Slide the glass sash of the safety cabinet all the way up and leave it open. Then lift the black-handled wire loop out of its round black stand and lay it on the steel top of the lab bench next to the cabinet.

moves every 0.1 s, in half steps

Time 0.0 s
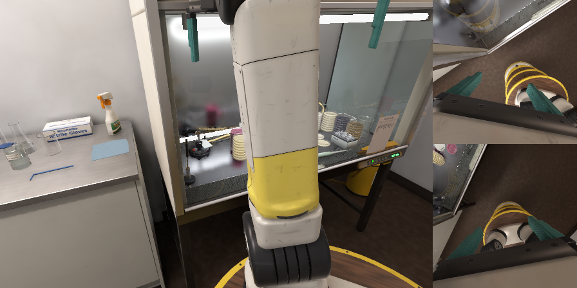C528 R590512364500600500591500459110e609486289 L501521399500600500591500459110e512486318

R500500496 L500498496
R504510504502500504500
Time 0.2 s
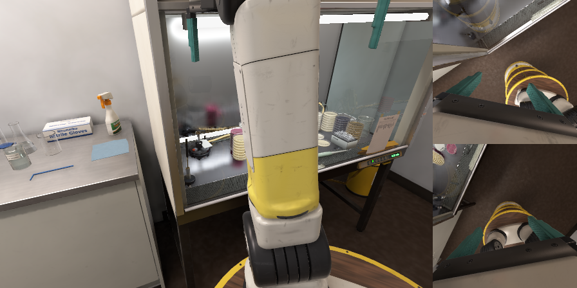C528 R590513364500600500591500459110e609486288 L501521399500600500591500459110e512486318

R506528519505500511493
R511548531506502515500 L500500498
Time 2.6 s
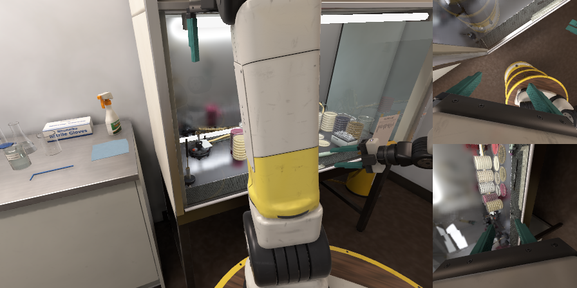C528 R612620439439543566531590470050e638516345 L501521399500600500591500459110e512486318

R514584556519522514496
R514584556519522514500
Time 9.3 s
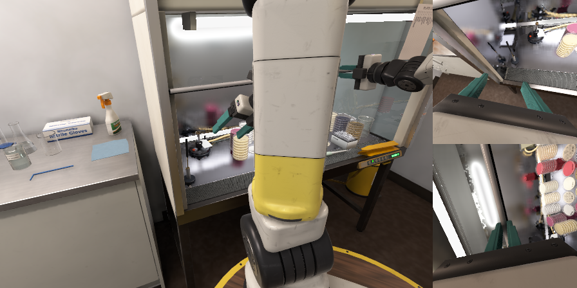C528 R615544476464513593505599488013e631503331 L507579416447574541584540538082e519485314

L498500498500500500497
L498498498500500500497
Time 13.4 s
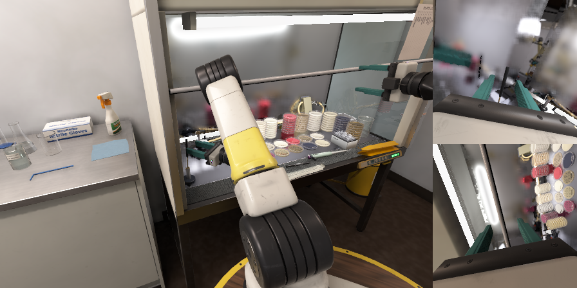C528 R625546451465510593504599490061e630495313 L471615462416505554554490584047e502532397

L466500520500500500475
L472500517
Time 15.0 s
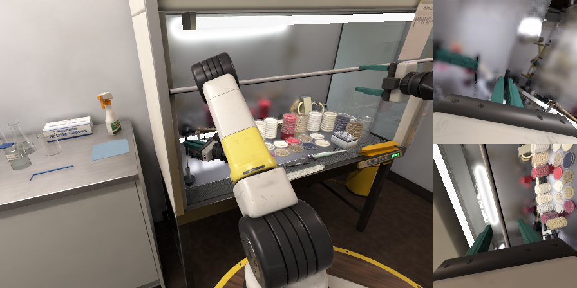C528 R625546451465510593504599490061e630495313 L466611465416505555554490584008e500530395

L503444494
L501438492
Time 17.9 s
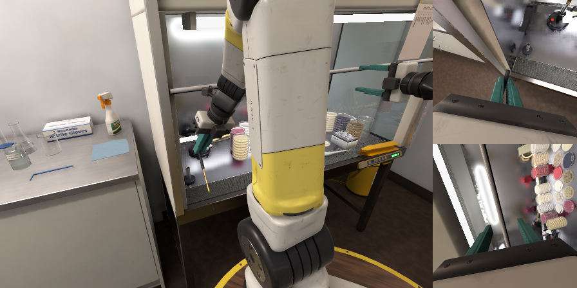C528 R625546451465510593503599490061e630495313 L484593411461589525586526544008e516486320

L495530453481518474500
L487526452481520476500
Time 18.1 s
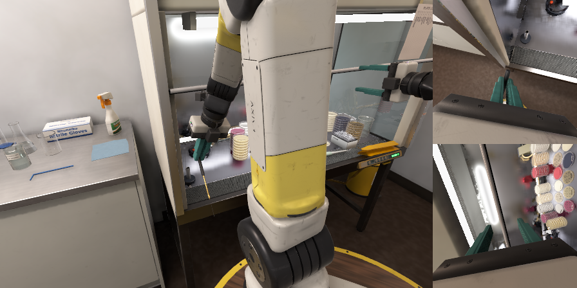C528 R625546451465510593503599490061e630495313 L484597406471594520591520537008e516486319

L475522451480524478500
L465522452480526480500
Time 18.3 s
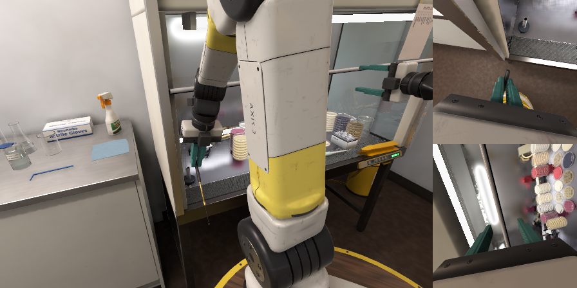C528 R625546451465510593503599490061e630495313 L481599401481597515595514528008e514486319

L451522456479528486500
L438520459481532490500
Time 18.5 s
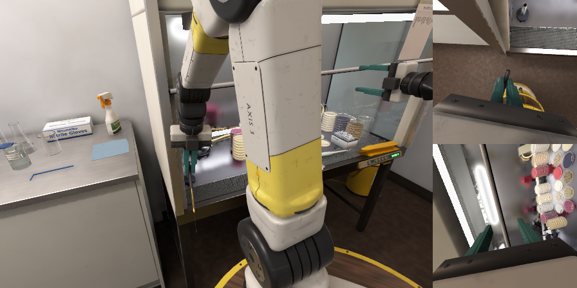C528 R625546451465510593503599490061e630495313 L476602396489599509598509516008e512486322

L428520462485534492500
L421520465486534496500
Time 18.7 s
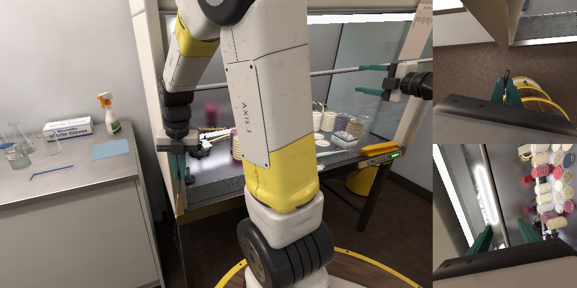C528 R625546451465510593503599490061e630495313 L468604392493600505600506503008e509487326

L417520472486534498500
L413518482488536499500
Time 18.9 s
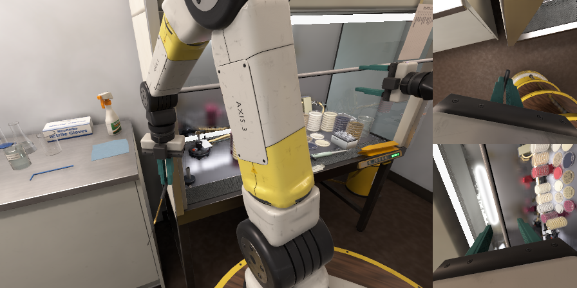C528 R625546451465510593503599490061e630495313 L459607389495600500599505490008e506488331

L413516490488536501500
L411516500490536503500
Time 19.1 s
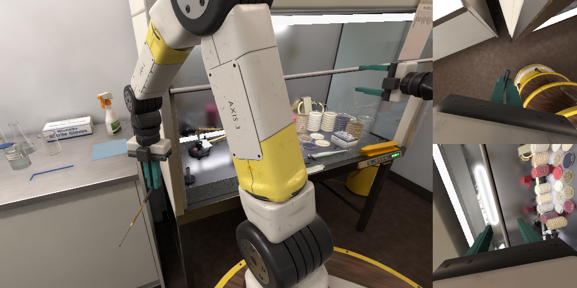C528 R625546451465510593504599490061e630495313 L449609388495600496597504476008e502491338

L412516512492538503500
L413514522494538501500e450532551
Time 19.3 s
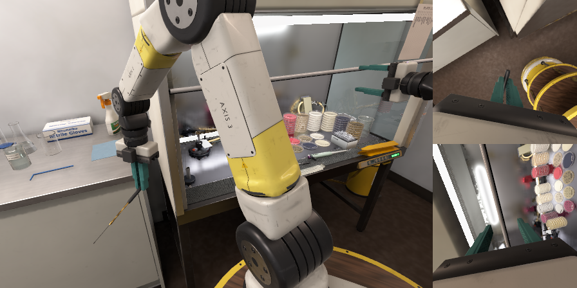C528 R625546451465510593504599490061e630495313 L439611389494600493592503462008e497494344

L414512535496536504500e448538548
L414510545496536504500
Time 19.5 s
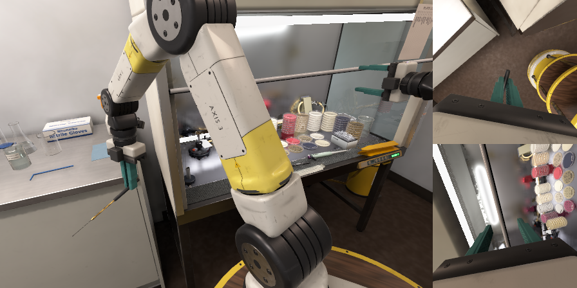C528 R624546451465510593504599490061e630495313 L429612393493599492586502449008e491498350

L419510557498536504500
L422510568499536506500
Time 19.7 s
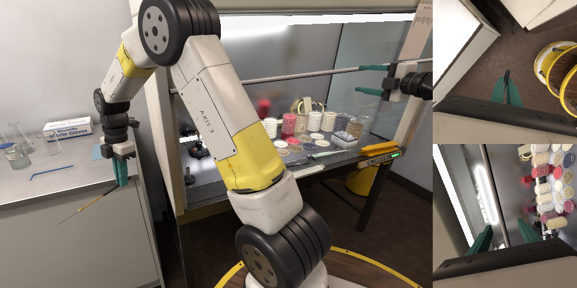C528 R624546451465510593504599490061e630495313 L420614400491599492578502438008e485503355

L423508574499536506500
L425506578501536506500
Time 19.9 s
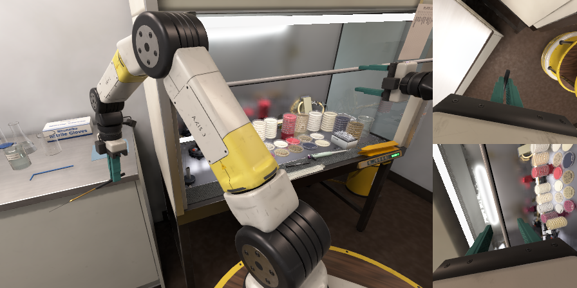C528 R624546451465510593504599490061e630495313 L411615408488599492569503427008e479510361

L427508578502536504500
L429508579502536504500
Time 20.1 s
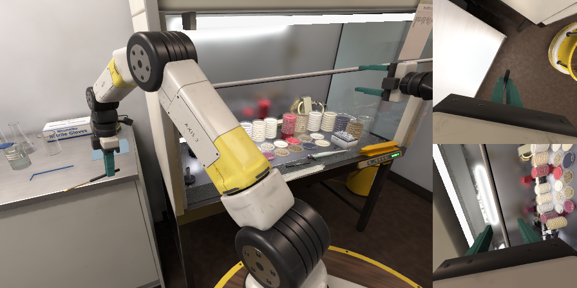C528 R624546451465510593504599490061e630495313 L403616417486599494558503418008e473517366

L429508579499534506500
L433508579499534506500
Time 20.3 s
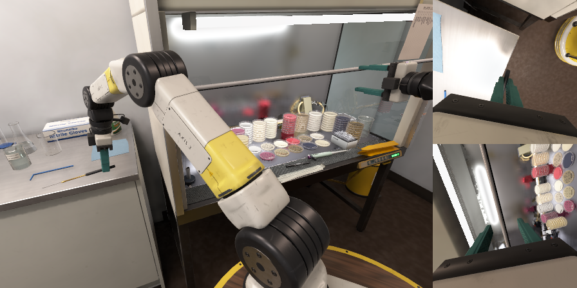C528 R624546451465510593504599490061e630495313 L395617426484599496546504411008e468527371

L442524566502530504500
L456538549502522504500
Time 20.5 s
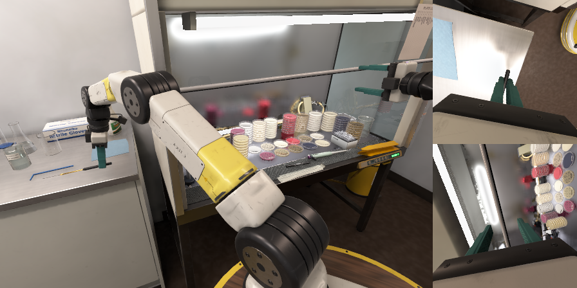C528 R624546451465510593504599490061e630495313 L388620434483598497535504406008e463538376

L475540529502512504500
L493536511
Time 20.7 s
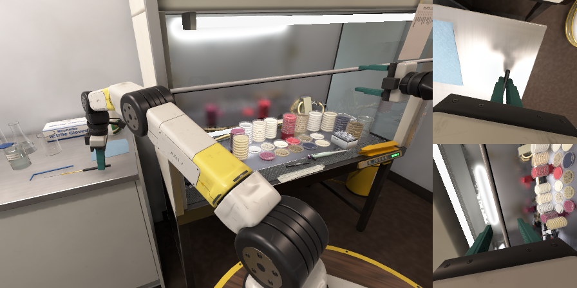C528 R624546451465510593504599490061e630495313 L384625438481598498530504405008e460545378

L500526502502502500500
L500518498
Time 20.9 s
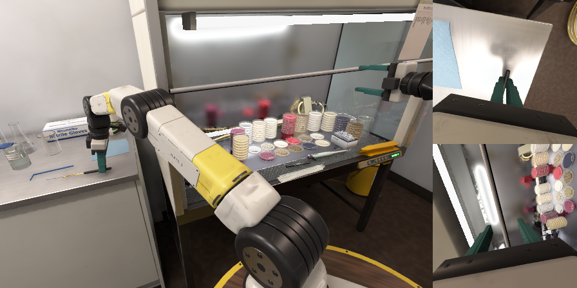C528 R625546451465510593504599490061e630495313 L384628438481598499529505405008e460546379

L500510496
hold
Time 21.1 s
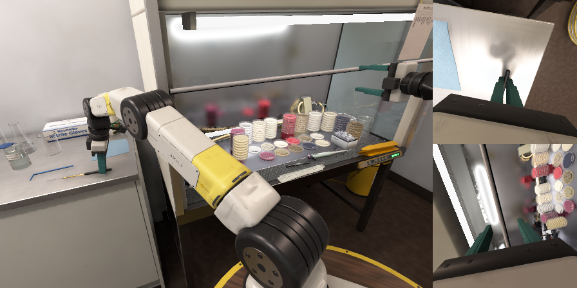C528 R625546451465510593504599490061e630495313 L384629438481598499529505405008e460547379

hold
L502502496500500500518
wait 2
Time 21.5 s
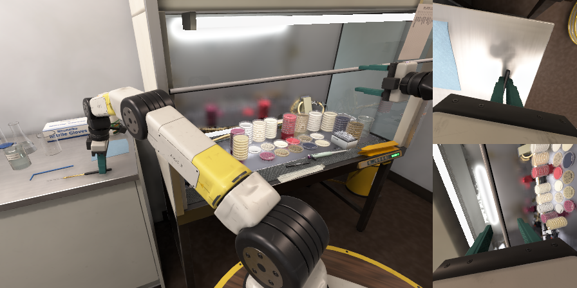C528 R624546451465510593504599490061e630495313 L384629438481598499529505404008e460547379

hold
hold
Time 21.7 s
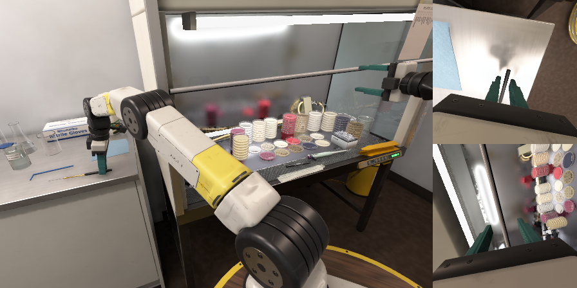C528 R624546451465510593504599490061e630495313 L384629439481598500529505404026e460547379

L501504494
L501498494
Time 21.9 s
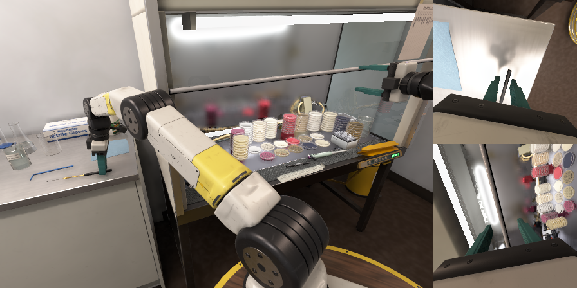C528 R625546451465510593504599490061e630495313 L384629439481598500529505404026e460547379

L501486494
L503466492
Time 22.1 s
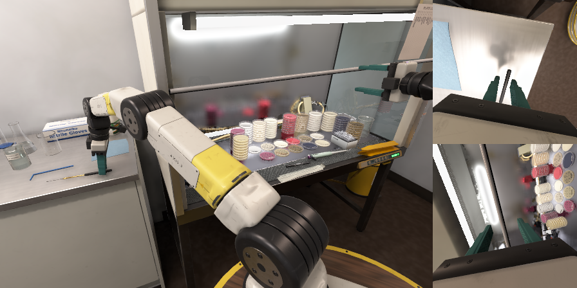C528 R624546451465510593504599490061e630495313 L384628438481598499529505404026e460547379

L503448490
L508438479500500500518
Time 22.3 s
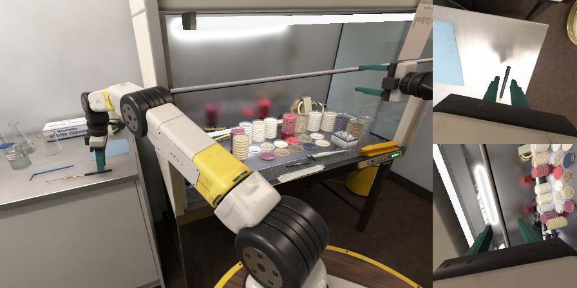C528 R624546451465510593504599490061e630495313 L384623438481598499529505404026e460544378

L514430463
L520430450500500500537
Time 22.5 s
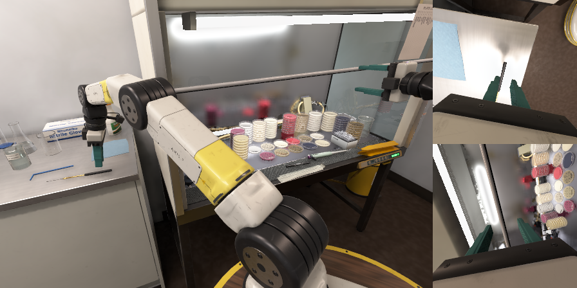C528 R624546451465510593504599490061e630495313 L386615434481598499529505404026e462537375

L523434442
L520444444500498500540
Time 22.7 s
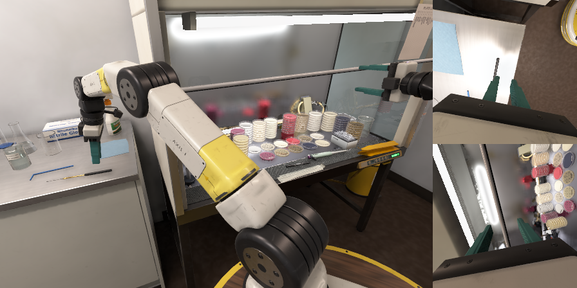C528 R625546451465510593504599490061e630495313 L388608428481598499529505404036e465527370

L517454454500500500539
L514466465500500500522
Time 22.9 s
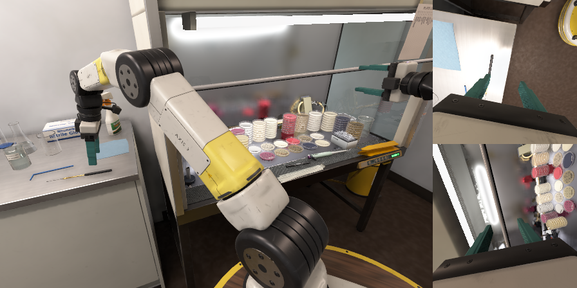C528 R625546451465510593504599490061e630495313 L390603423481598500529505405075e468521365

L511474475
L506484483
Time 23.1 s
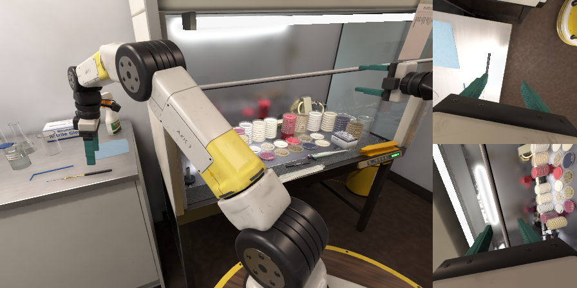C528 R624546451465510593504599490061e630495313 L391600420481598500530506405080e470518363

hold
L502498496
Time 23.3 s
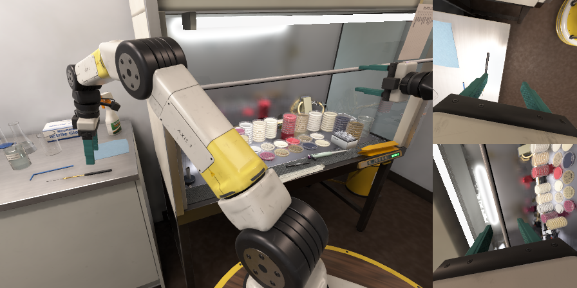C528 R624546451465510593504599490061e630495313 L391600420481598500530505405080e470518363

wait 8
L502496498
hold
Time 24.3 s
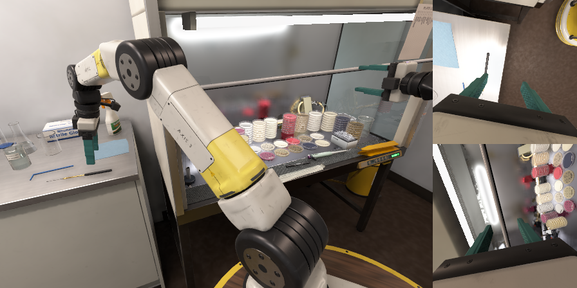C528 R624546451465510593504599490061e630495313 L392600420481598499530505405080e470518363

hold
hold
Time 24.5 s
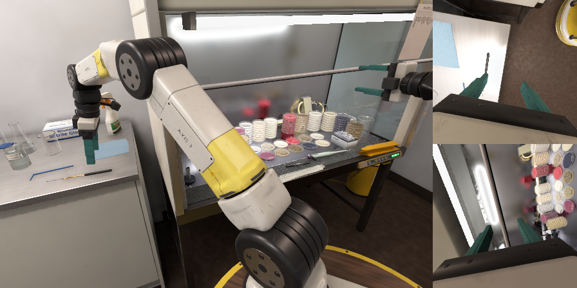C528 R624546451465510593504599490061e630495313 L392599420481598499530505405080e470518363

hold
hold
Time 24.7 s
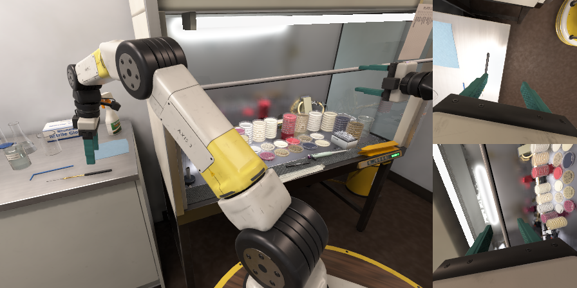C528 R624546451465510593504599490061e630495313 L392599420481598499530505405080e470518363

hold
hold
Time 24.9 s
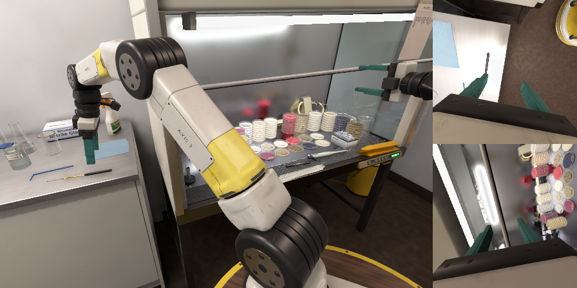C528 R624546451465510593504599490061e630495313 L392599420481598499530505405080e470518363

hold
hold
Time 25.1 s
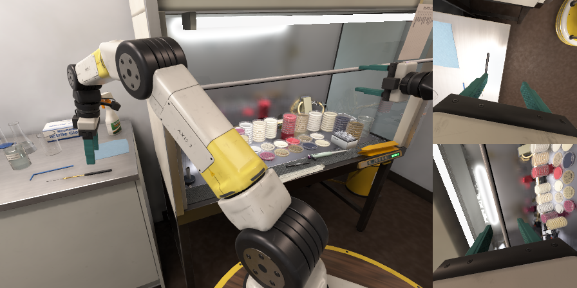C528 R624546451465510593504599490061e630495313 L392599420481598499530505405080e470518363

done
